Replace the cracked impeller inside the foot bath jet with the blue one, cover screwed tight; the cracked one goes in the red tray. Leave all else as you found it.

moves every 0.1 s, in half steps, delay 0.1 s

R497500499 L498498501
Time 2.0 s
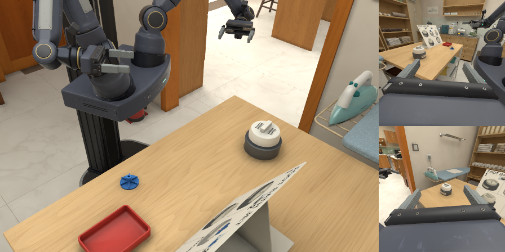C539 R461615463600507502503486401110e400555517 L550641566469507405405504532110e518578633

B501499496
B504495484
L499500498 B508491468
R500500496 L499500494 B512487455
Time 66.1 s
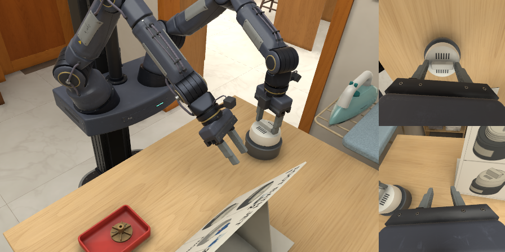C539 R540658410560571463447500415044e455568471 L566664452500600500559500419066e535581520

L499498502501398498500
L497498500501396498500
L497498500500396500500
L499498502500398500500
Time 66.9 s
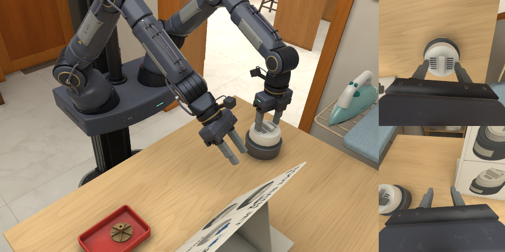C539 R540658410560571463447500415044e455568471 L566664452500600500581500558066e527578515

L499498502500396500500
L497498500500398500500
L497498500500396500500
L499498502500394500500
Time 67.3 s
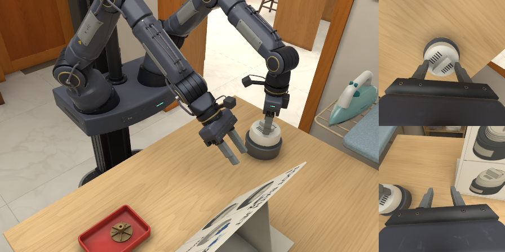C539 R540658410560571463447500415044e455568471 L566664452499600500517500599066e523577512

L499498502500396500500
L497498500500398500500
L497498500500396500500e474504475
L497498500501396498500
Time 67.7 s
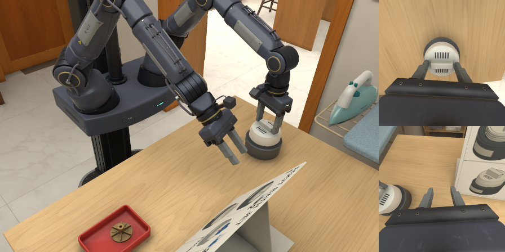C539 R540658410560571463447500415044e455568471 L567664452499600500442500581066e518577508

L499498502501396498500
L499500502500398500500
L498498503500398500500
L499498502500398500500
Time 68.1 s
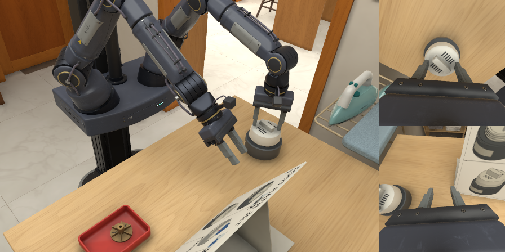C539 R540658410560571463447500415044e455568470 L566664452500600500401500516066e513578503

L497498500498396499500
L497498500498420499500
L499498502500460500500
hold
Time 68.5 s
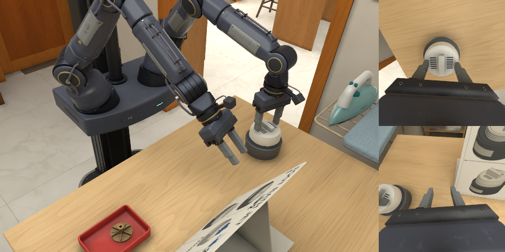C539 R540658410560571463447500415044e455568470 L566663452500600499415500448066e509579500

hold
hold
L499498502
L502498501
hold
